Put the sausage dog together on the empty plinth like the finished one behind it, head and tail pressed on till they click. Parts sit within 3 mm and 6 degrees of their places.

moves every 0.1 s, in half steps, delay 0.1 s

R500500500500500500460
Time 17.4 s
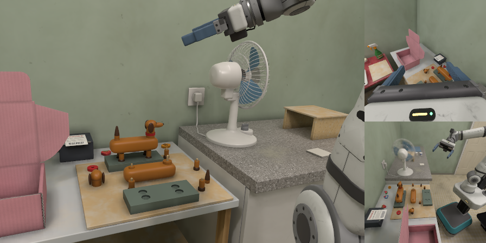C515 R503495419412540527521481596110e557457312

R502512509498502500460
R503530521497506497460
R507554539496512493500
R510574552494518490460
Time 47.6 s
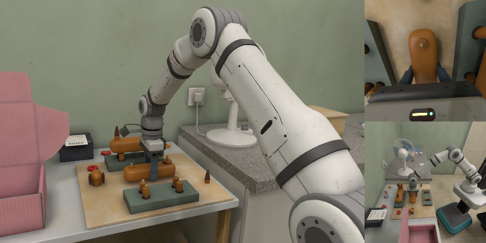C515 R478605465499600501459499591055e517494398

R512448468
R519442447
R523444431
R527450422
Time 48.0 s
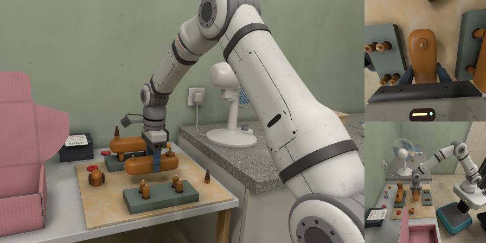C515 R481594456499600501459498591055e520485391

R530458419
R530462419
R526474428
R521488439
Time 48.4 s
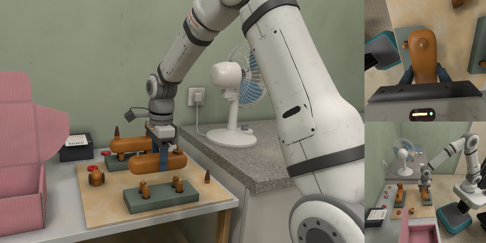C515 R487586439499600502459498591055e527473377

R514504460
R507514479
hold
R500502500
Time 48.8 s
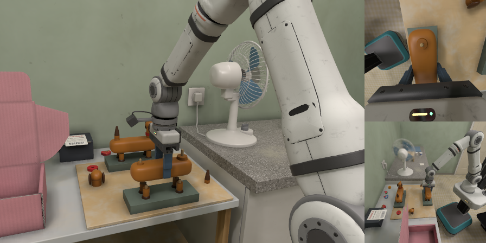C515 R489587431499600501459499591055e529469372

R500498500
hold
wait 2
R502504500
R500512500
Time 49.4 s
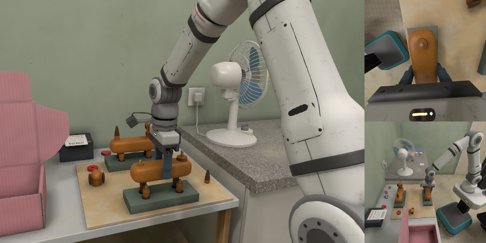C515 R489588431499600501459499591055e529469372

R500516500
R500514500
R500510500
R500506498
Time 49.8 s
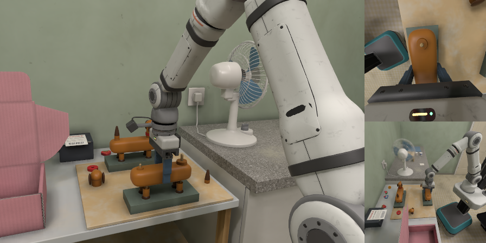C515 R489591432499600501459499591055e528470374

R500502498
hold
hold
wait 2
R502500500
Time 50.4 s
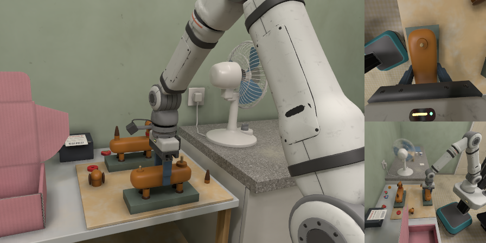C515 R489592432499600501459499591055e527471374

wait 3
R500502498500500500511
R500496498
R500476500
R502454500500496500500
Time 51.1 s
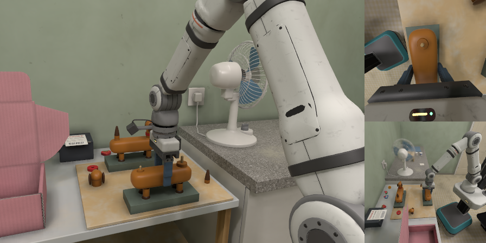C515 R489592431499600501459499591065e528470374

R509438498500488502500
R516434496497478503470
R525452492497462505500
R531478489497446505500
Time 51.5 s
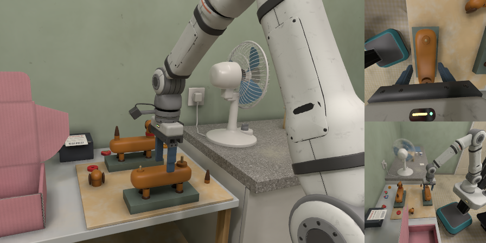C515 R491580431498600500451499587065e533466368

R538496489495436505500
R542504488493432504500
R543506486491430504500
R543506484491430504500
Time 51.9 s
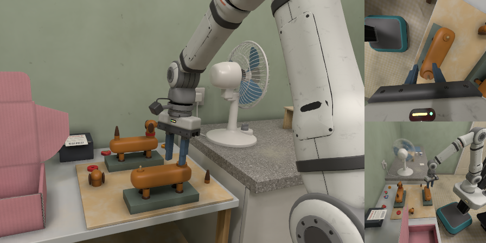C515 R499578429495600495418498557036e538464366

R545506486491430504500
R547508487489430502500
R547508485490430500500
R547506487490430498500
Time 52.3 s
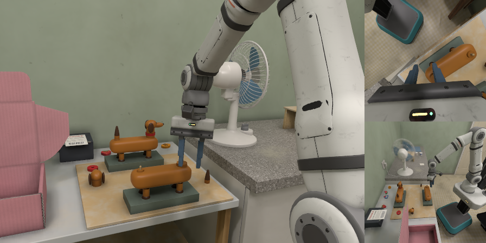C515 R509579425497599486400498507036e540464367

R547506487491430496500
R546506489491430496500
R542506496491430496500
R538506503493430494500
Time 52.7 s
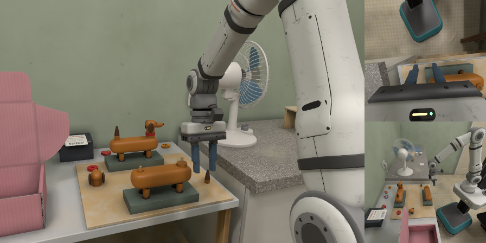C515 R519581423509598481411499455036e541464368

R530506512494430492500
R524506520494430490500
R517506531496430491500
R511506540496430491500
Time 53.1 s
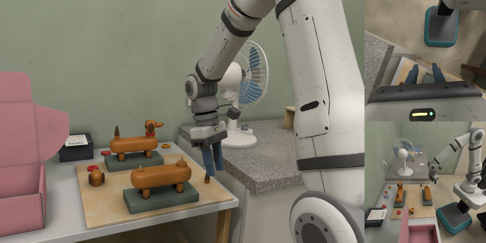C515 R526582425524596484446500416036e540465370

R505506547498430489500
R502506550500432490500
R500504549500432490500
R500504551502430490500
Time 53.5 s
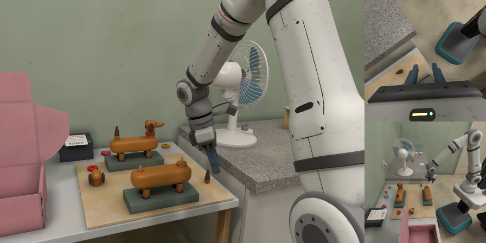C515 R528583435536593499496501400036e537467372

R499506553504430491500
R499506553504430491500
R497504553506432491500
R495504552506432491500
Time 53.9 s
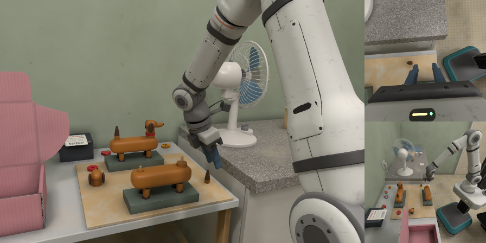C515 R528585446538590521548501412036e535468374

R493504552508430494500
R494508550510432494500
R493514544509440496500
R493524535507452498500
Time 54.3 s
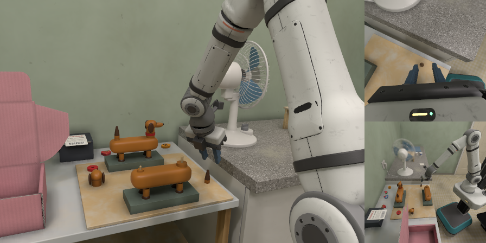C515 R526586458526586543585501448036e537468374

R495534521504470499500
R498538510502484500500
R499524504
hold
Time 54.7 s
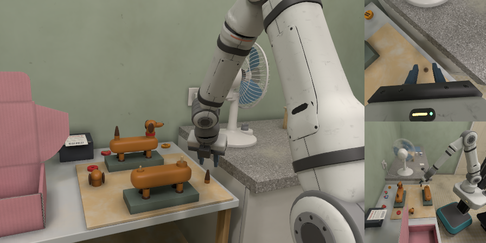C515 R525593463515585551596501471036e538471379

hold
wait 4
R500498500
hold
hold
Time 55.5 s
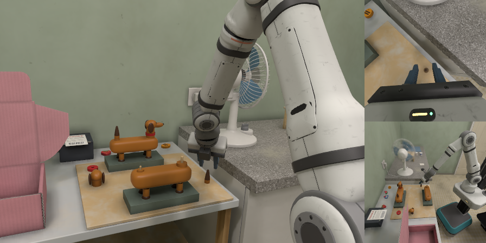C515 R525594463514584552596501472036e537471380

hold
R502514500
R502528500
R500538502
R500540500
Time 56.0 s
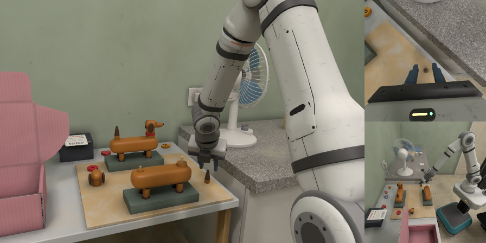C515 R525597463514584552596501472036e537472382

R500534500
R500528500
R500520500
R500514500500500500464
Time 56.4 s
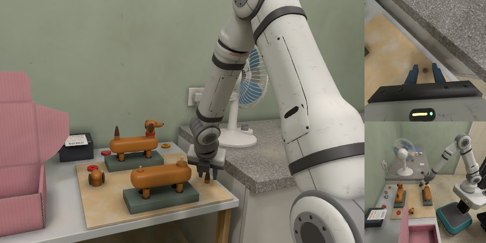C515 R525604463514584552596501472036e535476387

R500508500
R500506500
hold
hold
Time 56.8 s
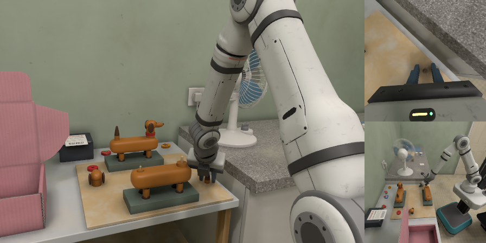C515 R525607464514584552596501472026e534478389

hold
hold
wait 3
R498476500
R494452499
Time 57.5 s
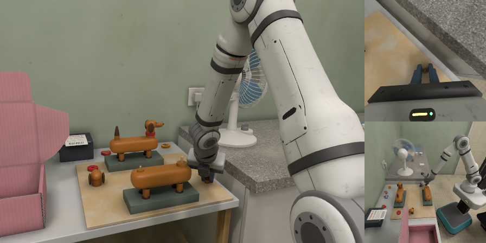C515 R525607463514584552596501472017e534478389

R477428494500496500500
R452420492500490500500
R427432488500484500500
R410448482500482500500
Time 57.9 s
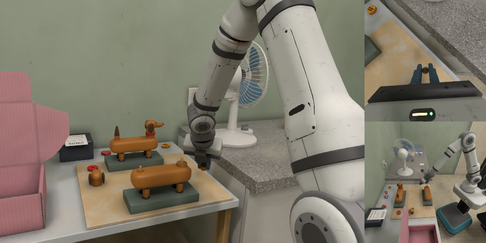C515 R520593463512584552597501475017e536471379

R401462476500480500500
R399470467500478500500
R404472454500476500500
R414472440500476500500
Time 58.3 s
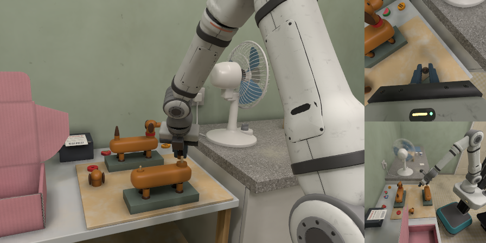C515 R499584457505584554599501490017e531468371

R428472423500476502500
R439474413500478502500
R447478413500480500500
R455486421498482500500
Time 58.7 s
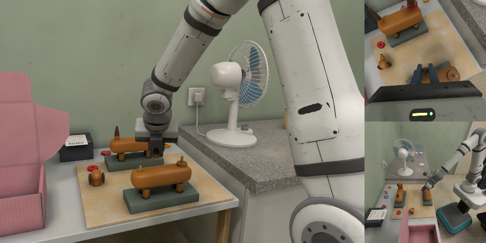C515 R482577441495584554600501508017e530464360

R469496441498486500500
R482504465498492500500
R492506484500496500500
hold
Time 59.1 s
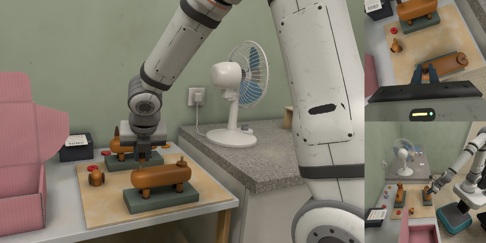C515 R475576428490584553598500518017e531462353

hold
hold
R500506500
R500512500
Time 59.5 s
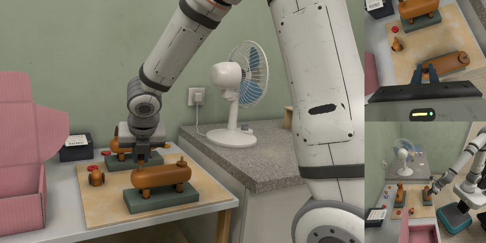C515 R475576427490584553598500519017e531462353

R500516500
R500516500
R500510500
hold
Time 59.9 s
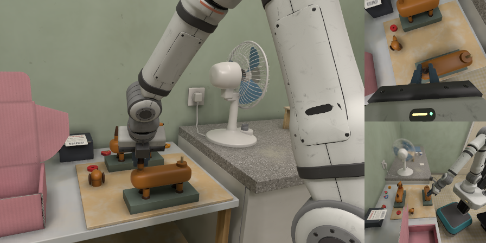C515 R474579427490584553598500519017e529463354

hold
R500504500
R500512500
R500516500
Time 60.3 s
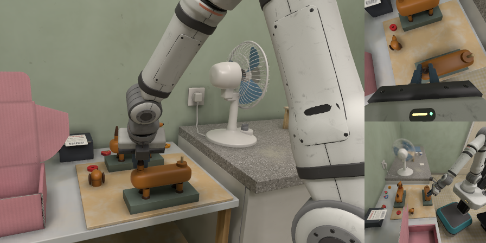C515 R474580427490584553598500519017e528463355

R502520500
R502524500498500500500
hold
hold
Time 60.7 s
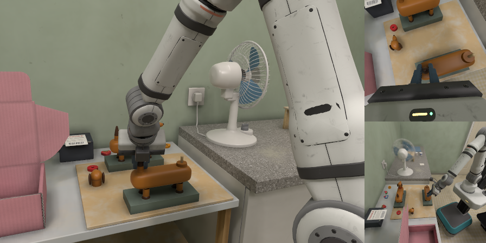C515 R474581427489583554598501519017e528463355

hold
R501514502
R501504502
R502498500
R502492500
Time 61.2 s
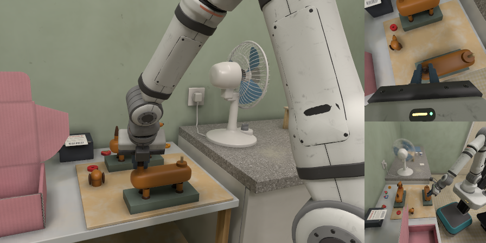C515 R474581427489584553598501519017e528463355

hold
hold
R500496500
hold
hold
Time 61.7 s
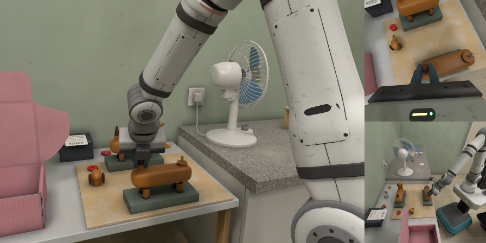C515 R474580427489584552598501519017e529463355

hold
R500502500
R500506500
hold
R500500498500500500512
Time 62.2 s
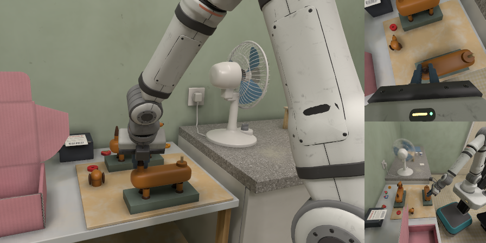C515 R474581427489584553598501519017e528463355

hold
hold
hold
R500496500
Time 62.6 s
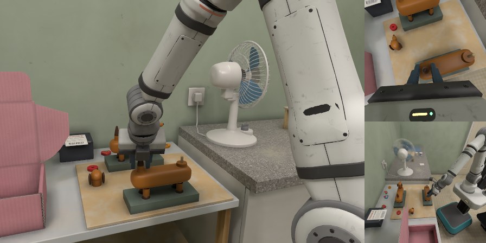C515 R474581427489584553598501519029e528463355

R500478502500502500500
R501458504500508500500
R500452508498520500500
R498462516496534499525
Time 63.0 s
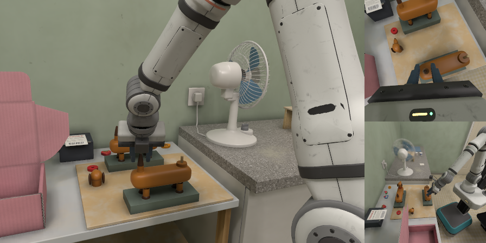C515 R475575428491584553599501514029e530462353

R496482524496550499500
R495498530494562501500
R494506532494568501500
R494508532496570501500
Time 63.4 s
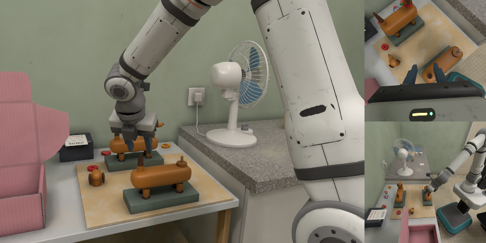C515 R474571433512587548597501474047e525464356

R493510529495570503500
R493510527495570505500
R493510529495570505500
R491508529497570503500
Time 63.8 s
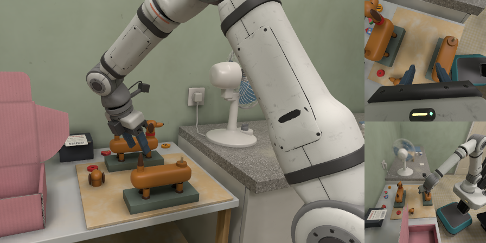C515 R472573440532589532570501428054e515473367

R489510528497568503500
R489510526499568506500
R489508528499570506500
R487508528499570506500
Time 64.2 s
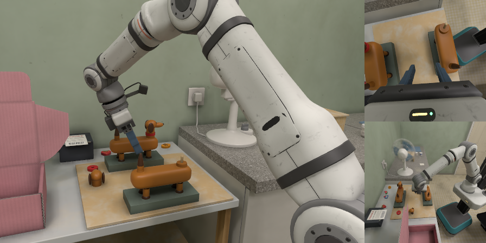C515 R470575446540591510524501403054e507483378

R485510527501568506500
R485510527501570506500
R483508527502570507500
R483510529502570507500
